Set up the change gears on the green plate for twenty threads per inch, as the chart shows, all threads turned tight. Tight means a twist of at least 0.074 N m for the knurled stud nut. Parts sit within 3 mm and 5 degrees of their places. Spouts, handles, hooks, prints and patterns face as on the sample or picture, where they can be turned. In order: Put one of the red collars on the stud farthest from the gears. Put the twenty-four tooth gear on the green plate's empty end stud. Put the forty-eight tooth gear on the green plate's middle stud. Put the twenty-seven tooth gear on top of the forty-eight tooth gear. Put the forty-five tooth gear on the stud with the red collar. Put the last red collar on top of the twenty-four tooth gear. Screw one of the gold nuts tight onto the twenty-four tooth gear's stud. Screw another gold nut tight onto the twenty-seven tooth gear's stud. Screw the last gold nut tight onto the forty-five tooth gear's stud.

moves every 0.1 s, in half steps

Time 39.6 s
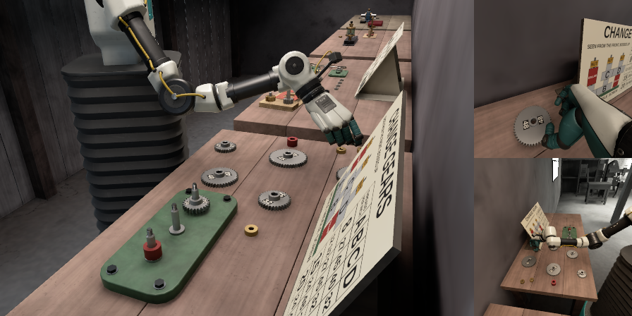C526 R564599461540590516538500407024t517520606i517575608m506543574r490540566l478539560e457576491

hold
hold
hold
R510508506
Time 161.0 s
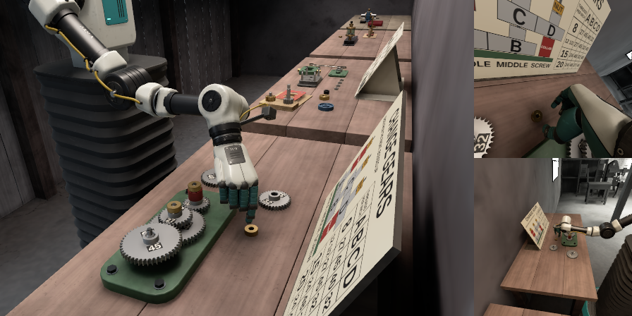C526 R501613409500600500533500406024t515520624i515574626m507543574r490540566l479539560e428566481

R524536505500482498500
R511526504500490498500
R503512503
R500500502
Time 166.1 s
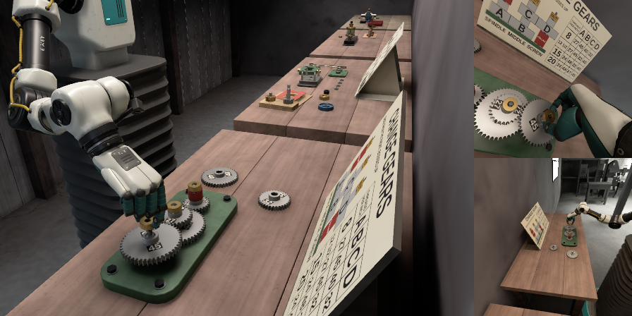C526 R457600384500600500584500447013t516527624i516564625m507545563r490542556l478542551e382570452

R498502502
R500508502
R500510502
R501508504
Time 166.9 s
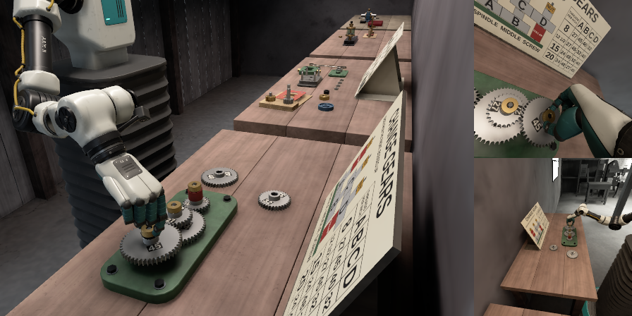C526 R457604384500600500577500436013t516527624i516564625m507545563r490542556l478542551e383572454

R499498504500588500500
R501498504498588500500
R500498502498558500500
R501498504498528500500
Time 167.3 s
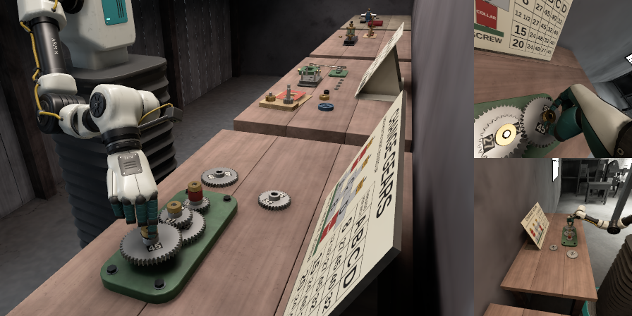C526 R457604384500600500538500407013t515527624i516564625m507545563r490542556l478542551e392576462

hold
hold
hold
R499496504t501506499i501494499
R497496505t499500500i500499500
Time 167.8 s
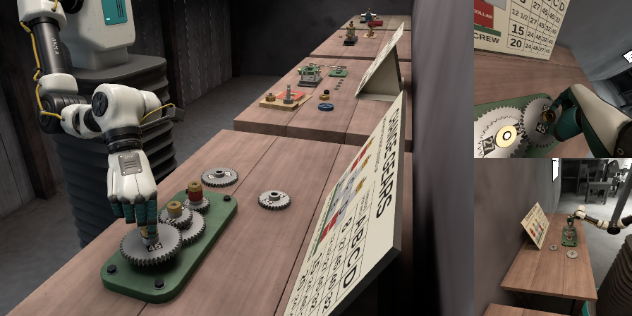C526 R457604385500600499537500407013t515527624i516565626m507545563r490542556l478542551e393576462

R495496507t500498500i500502500
R492496508502498500500t500495500i500504500
R482496510502488500500t500493500i500507499m500499503r500499502l500499501
R472496510500476500500t500495500i500507499m500499507r500499506l501498505
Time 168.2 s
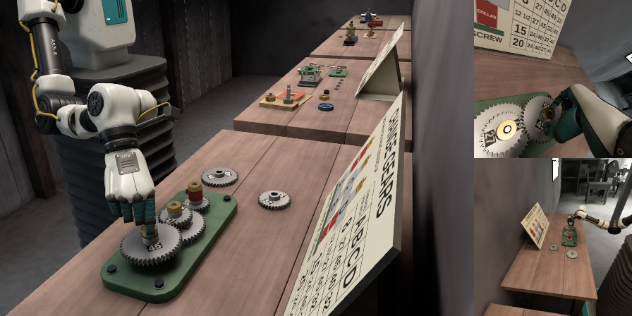C526 R455604386500600500541500409022t515521624i516573626m507544564r490541557l478541551e390577462

R465498510500468500500i499505499m500498507r500499505l500499504
R466496512500468500500m499499507l501498504
R473496516500468500500m499500505r500500502l500499504
R481496525500468500500i500498500r500500502l501499504
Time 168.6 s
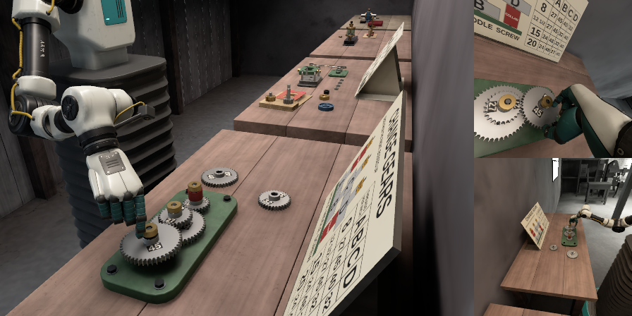C526 R449604387500600500557500418025t515520624i515577625m506543572r490541562l478539556e377576459

R494496528500468500500m500501502r500500502l500501503
R507496531500468500500i500496500m500500501r500500502l501500502
R520496526500466500500i501496500r500500502
R534496523502466498500m500500501r500500502
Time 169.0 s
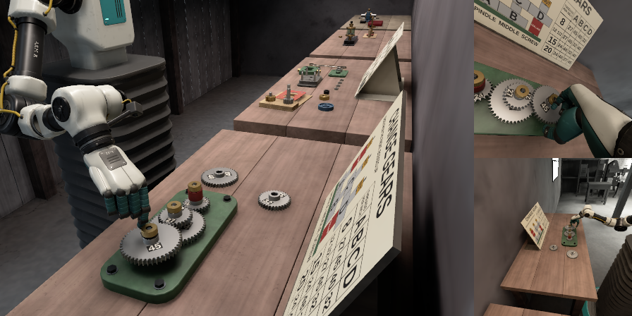C526 R449604392499600499576500435022t515520624i515570624m506543574r490541565l479539560e371576458

R534498507502466500500i501503501
R531500491502468500500
R519498473500468500500i500505501
R509498465500468498500
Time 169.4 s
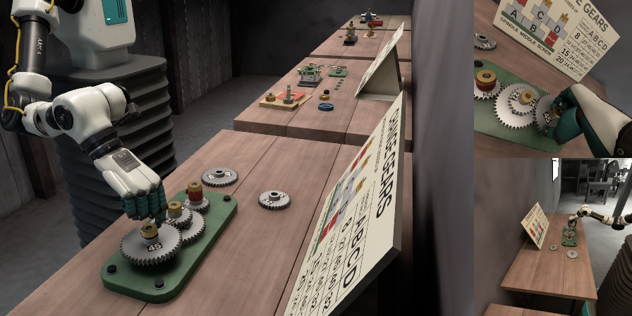C526 R455604391500600500588501453023t515520624i516572625m506543574r490541565l479539560e376573455

R497496458500468500500
R485496458498470500500
R472496467498480500500i499499500
R465498479i499497500
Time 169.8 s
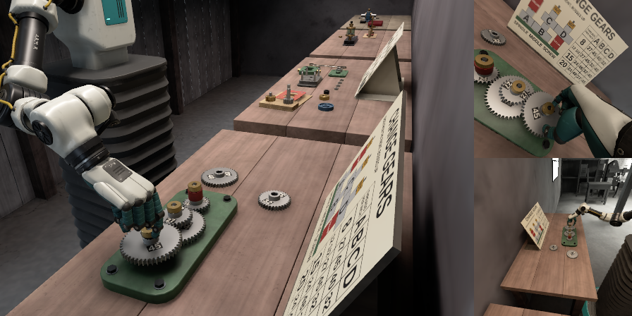C526 R452604383500600500595500469026t515520624i515578626m506543574r490541565l479539560e377568449

R463496498i499495500
R469496515
R480496531i500495499
R493498541
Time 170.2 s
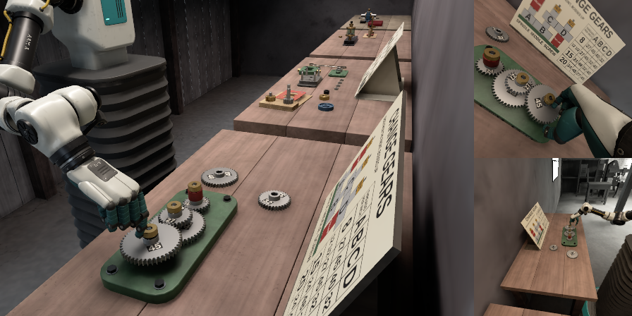C526 R446604385500600499595500468023t515520624i514573625m506543574r490541565l479539560e369567448

R510498545i501496499
R524498542i501500500
R535498527i500503501
R537500508i500504501
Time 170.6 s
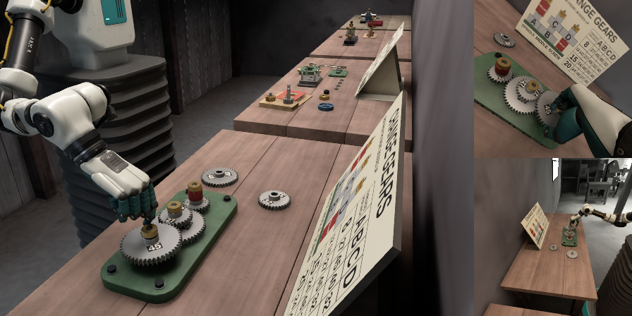C526 R449604391500600500595500468022t515520624i515570625m506543574r490541565l479539560e368570451

R532498487i500504501
R521498473i500506501
R509498467
R499498467i498504500
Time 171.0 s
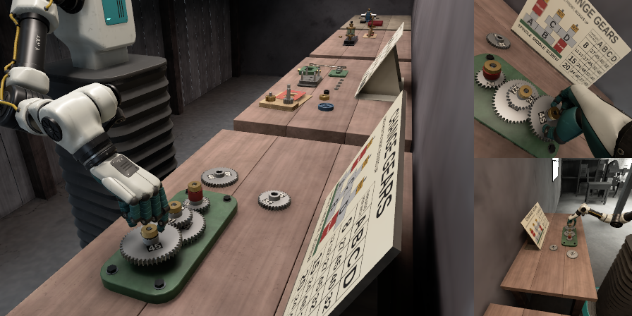C526 R455604387500600500595500469025t515520624i516576626m506543574r490541565l479539560e377569450

R495498479
hold
Ri499498499
Ri499497499
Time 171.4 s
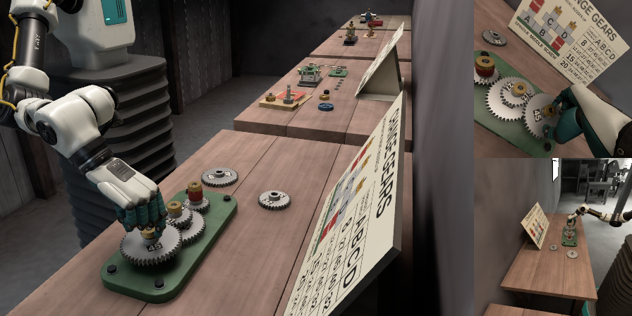C526 R454604385500600500595500469025t515520624i514577625m506543574r490541565l479539560e378568449

Ri500496499
Ri500495500
Ri501495500
Ri501495500
Ri501494500
R492496500
R481494490i501493500
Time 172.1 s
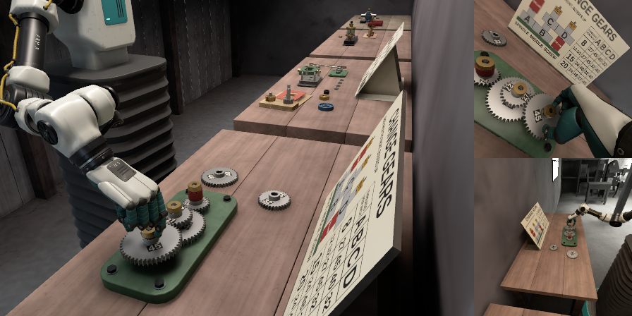C526 R454604385500600500595500468025t515520624i514576626m506543574r490541565l479539560e378568449

R470496486
R466496493i501492499
R469496507i501492499
R474496522
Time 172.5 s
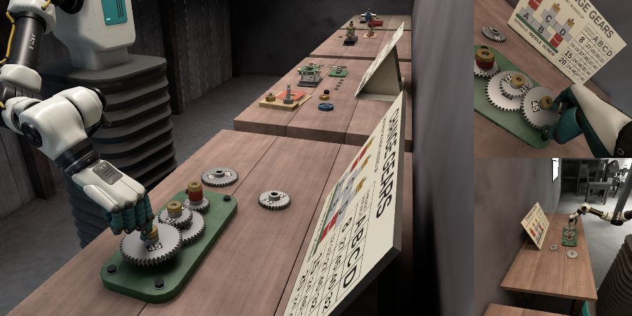C526 R448604382500600500595500468023t515520624i515572625m506543574r490541565l479539560e372567448

R486496532
R498496539i500499499
R511496539
R521498532i500503500
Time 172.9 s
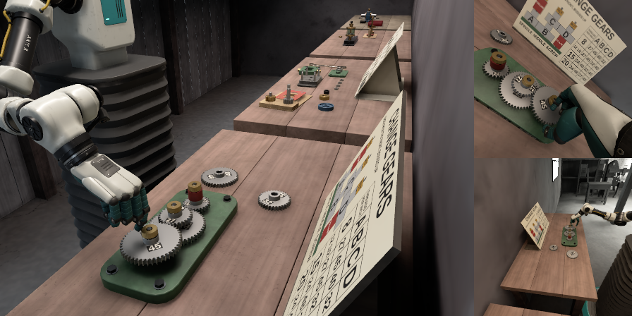C526 R447604388500600500595500468020t515520624i515567624m506543574r490541565l479539560e367568449

R527498521i500504501
R530498508i500506501
R527496494i499506501
R522496481i499507501
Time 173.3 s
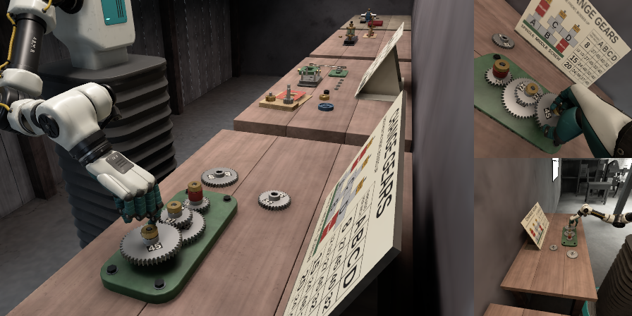C526 R452604391500600500595500469022t515520624i516570625m506543574r490541565l479539560e372570451

R512496471i499506501
R500498461i498506500
R486498462i498502500
R473498471i498499500
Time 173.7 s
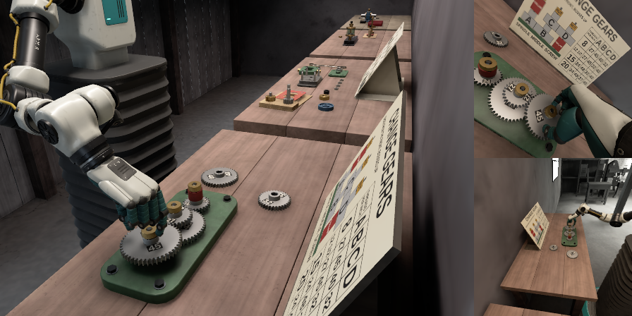C526 R454604386500600500595500469026t515520624i515578626m506543574r490541565l479539560e377568449

R475496481i499497500
R482496485i500496500
R504494491i501496499
R524494499i501497500
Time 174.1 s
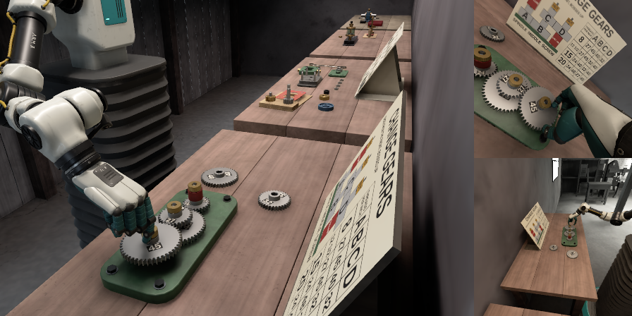C526 R450604381500600500595500468025t515520624i514575626m506543574r490541565l479539560e376566447

R536498513
R536498525
R524500527
hold
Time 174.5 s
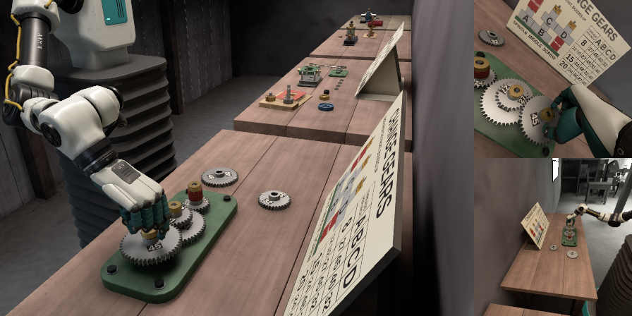C526 R457605384500600500595500469024t515520624i515574626m506543574r490541565l479539560e382568450

hold
hold
R498496502
hold
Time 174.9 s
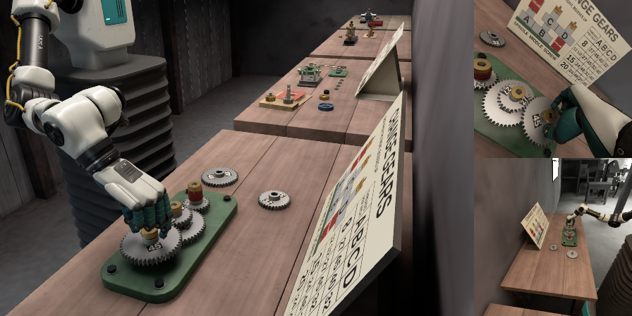C526 R457605384500600500595500469024t515520624i515574626m506543574r490541565l479539560e382568450

hold
hold
R487494505
R475494506
R467496497
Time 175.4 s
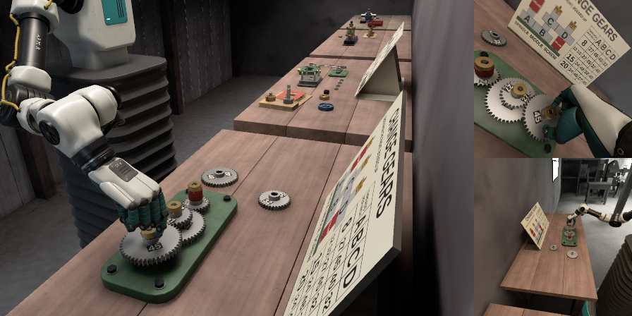C526 R454605385500600500595500469025t515520624i515576626m506543574r490541565l479539560e379568450

R472496486
R481496480i500496499
R497496484i500494499
R522496505i500496499
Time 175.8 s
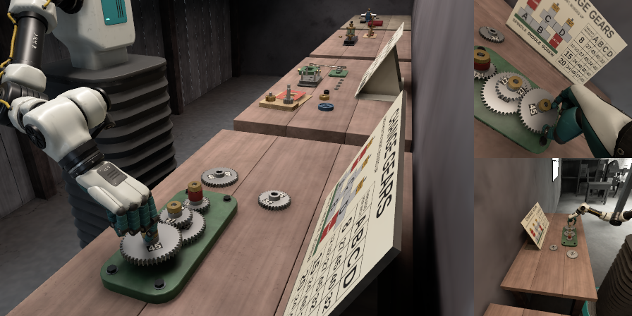C526 R451605381500600500595500469024t515520624i515574625m506543574r490541565l479539560e377567448

R541498526i500499500
R537496527
R518496515
hold
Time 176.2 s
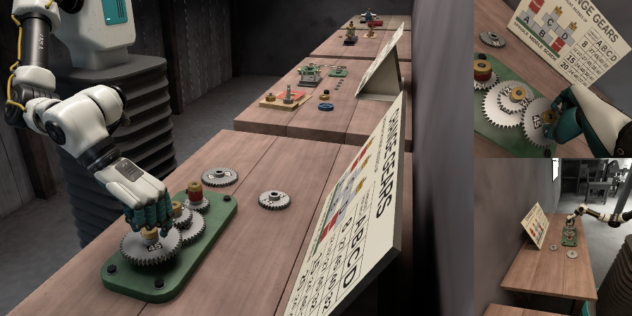C526 R457605385500600500595500468024t515520624i515574625m506543574r490541565l479539560e382568450

hold
hold
R499496504t500504500i500496500
R501496506500504500500
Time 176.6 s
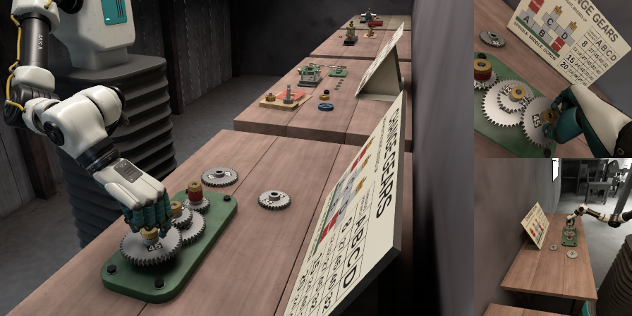C526 R457605384500600500595500468021t515521624i515572625m506543574r490541565l479539560e382568450

R501496506500520500500t500504500i500495500
R499496504500536500500t500504500i500495500
R499498504500548500500
R501496504500554500500t500503500i500495500
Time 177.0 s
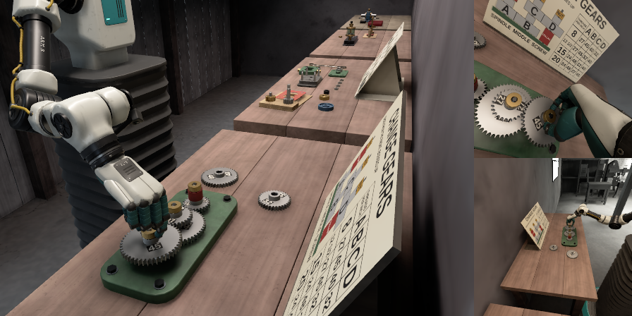C526 R457605385500600500584500446015t515525624i515567625m506543574r490541565l479539560e382571453

R501496504500564500500t500504500i500495500
R499496504498574500500t500499500i500499500
R498498502498580500500t501507499i501492498m500500499l500500499
R500498502498584500500t502515496i502484495m500500497r500500497l500500497
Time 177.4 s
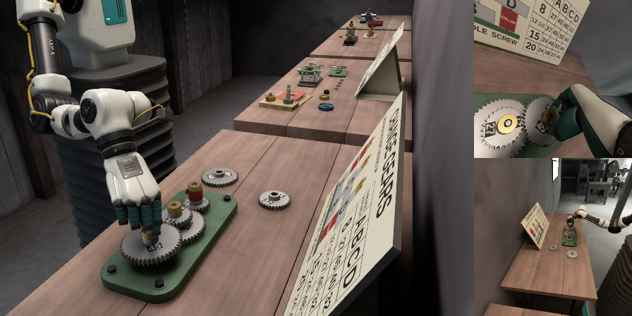C526 R457605385500600500548500412013t515527624i515566626m506543574r490541565l479539559e388576460

R498496502500584500500t502521493i503479492l501500497
R499496504500580500500m500500497r500500497
R499496504500570502500t502521494i503478493m500500497r500500497l501501497
R499494504500560502500t502520494i504478493m500500497
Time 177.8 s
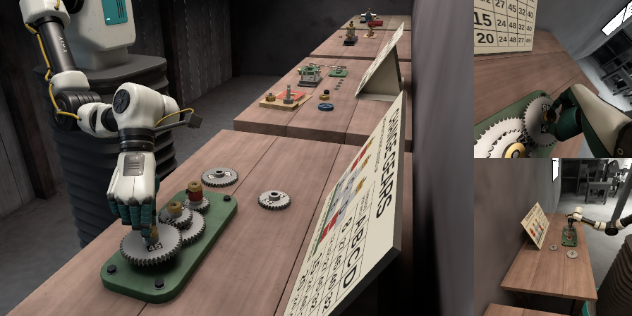C526 R457605385500600500500500400011t515528624i515565625m506544570r490541561l479539555e400576465

R499494504500554502500m500500497r500500497
R499496504498552500500m500500497r500501497l500500498
R499496504500544500500
R499496504500538500500m500500497r500501497l500500498
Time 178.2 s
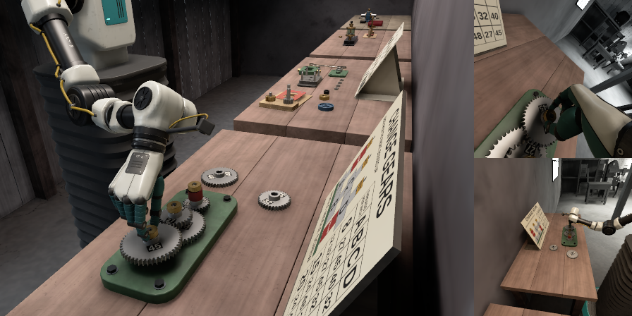C526 R457605385500600500468500405011t514529624i517565626m506544567r490541558l479540553e409572466

R499496504500534500500
R499496504500534500500
R499496504502534500500t505519494m500501498r500501499l500501499
R499496504502534502500
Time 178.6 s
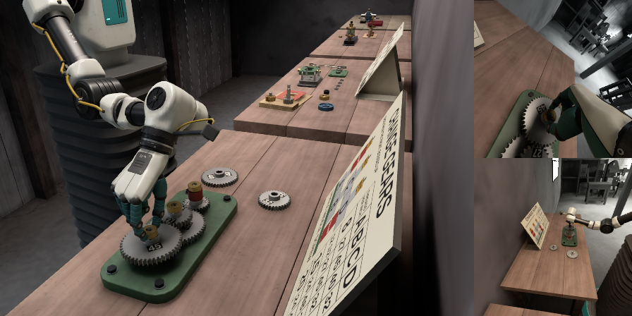C526 R457605385500600500447500415011t513529624i518565626m506544564r490542557l479540552e414568465

R499496504500534500500
R499496504500532500500
R499496504502526500500t507520494i501478492r499501499l500501499
R499496504502518500500
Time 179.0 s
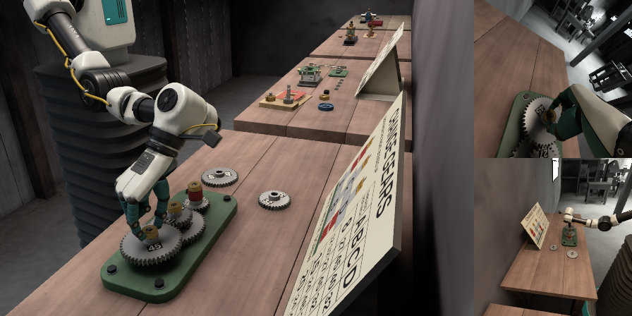C526 R457605385500600499433499426011t512529624i517565626m506545563r490542556l478541551e420562464

R499496504502512500500
R499496504500494500500
hold
hold
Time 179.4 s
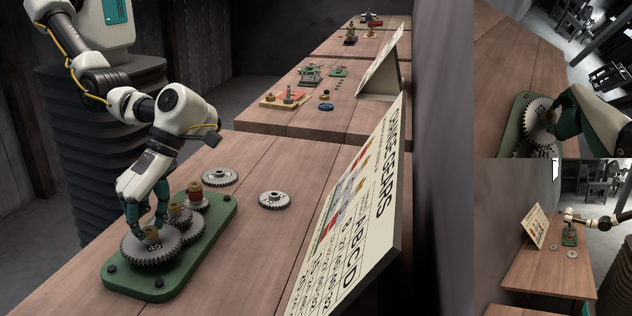C526 R457605385499600499432499426011t514528624i516565626m506545563r489543556l478542550e420562464

hold
hold
R499496504500512500500
R499496504500522500500t507520494
R499496504500520500500
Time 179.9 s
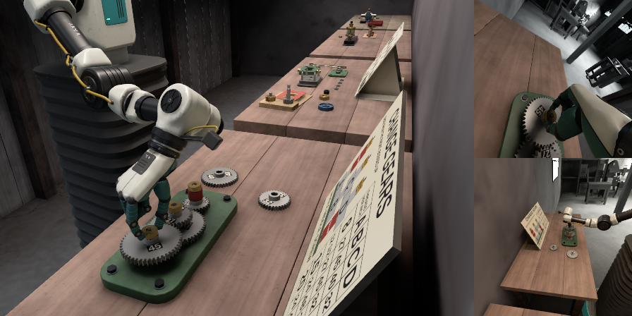C526 R457605384499600499426498432012t513528624i516565626m506545563r489543556l478542550e421560463

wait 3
R497494505t505511498i501489497
Rt500501500i499500500
Rt500498500i500502500
R499492504t500496500i500504500
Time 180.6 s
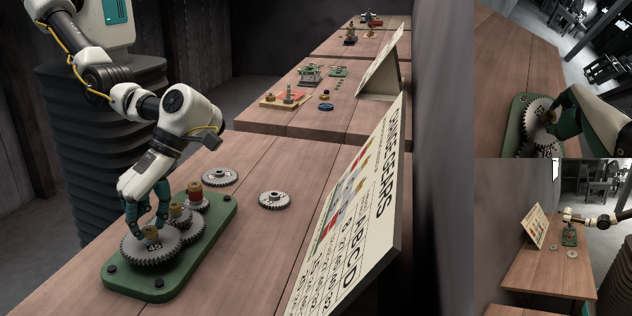C526 R457605384499600499425498434013t512527624i516566626m506545563r489543556l478542550e422559463

R499486504t501492500i500507500m500499503r500499502l500499501
R498474502t502493500i500507499m500500506r501497503l501498505
R498456502t502496500i499505499m500498507r500499505l500499504
R498438500i500501500m500500506r500499504l501498504
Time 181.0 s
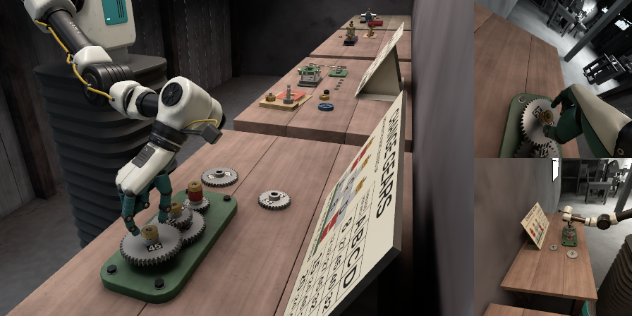C526 R457601385499600499425499434024t514520624i516574625m506544568r490541559l478540554e422559462

R498426502t501500500i499499500m500500505r500501505l501499504
R498428502r500499505l501499504
R499442504m500500502r500499504
R498460502m500500501r500499503l500500502
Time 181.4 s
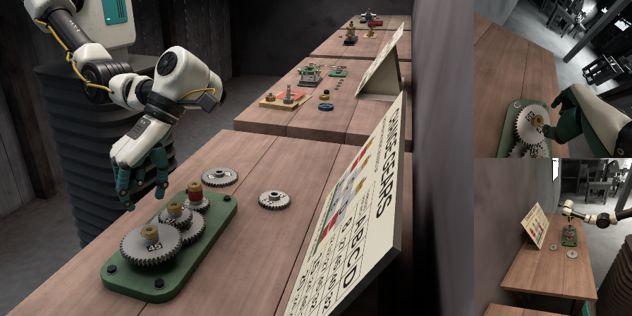C526 R457588385499600499425499434024t515520624i515574625m506544573r490540565l479539559e423557461

R498476502m500500501
hold
hold
hold
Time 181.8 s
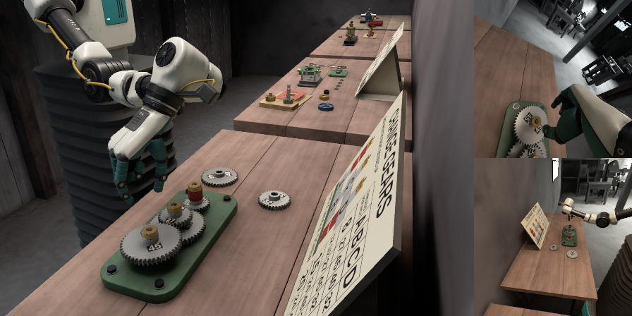C526 R457586385499600499425499434024t515520624i515574625m506543574r490540566l478539560e424556460

hold
hold
hold
hold
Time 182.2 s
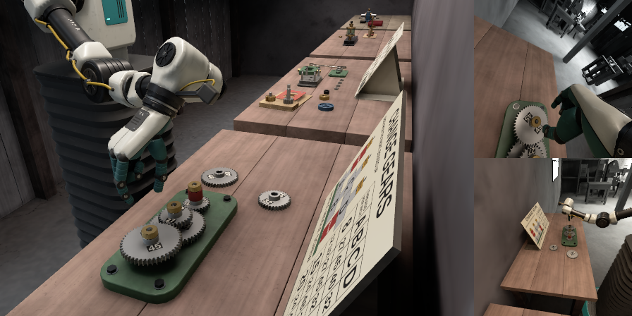C526 R457586385499600499425499434024t515520624i515574625m506543574r490540566l478539560e424556460

hold
hold
hold
hold
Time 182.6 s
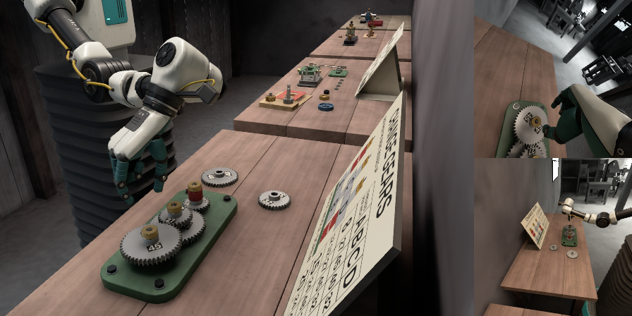C526 R457586385499600499425499434024t515520624i515574625m506543574r490540566l478539560e424556460

done
